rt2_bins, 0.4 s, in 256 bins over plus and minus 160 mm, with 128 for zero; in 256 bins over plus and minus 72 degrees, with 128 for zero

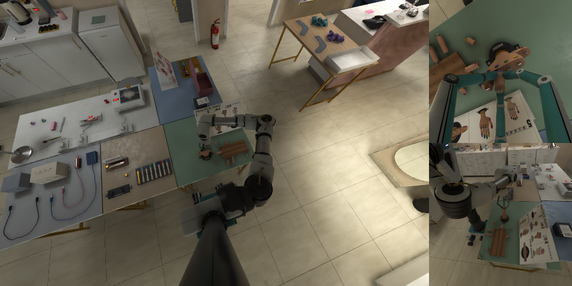R 446 -103 189, 3 -1 -100, 86 51 2, 12, tips 0 -12 199, 9 5 199, -13 8 199. Base. Camera 32 -28 1240, 37 -13 -92, -34 -94 0

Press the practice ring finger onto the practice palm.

0 128 128 118 128 128 128 255 128 128 128 127 129 129 128 128 128 128 128 128
